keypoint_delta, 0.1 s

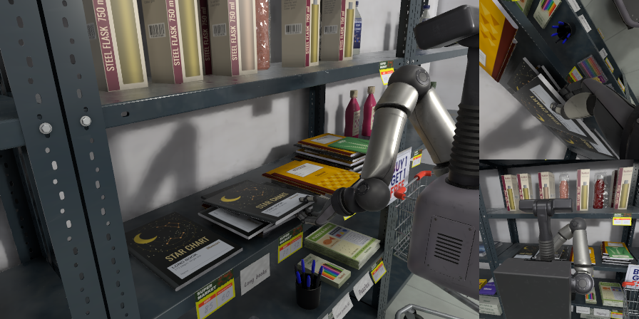R 143 387 784, -70 -11 71, -8 99 8, 5, tips 13 40 102, 18 57 105, 3 57 105, -11 57 102. Base. Camera 459, -2 32 95, 100 5 0

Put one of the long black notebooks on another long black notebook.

R500500500500504500501494499t504527482i499480493m500490496r501496499
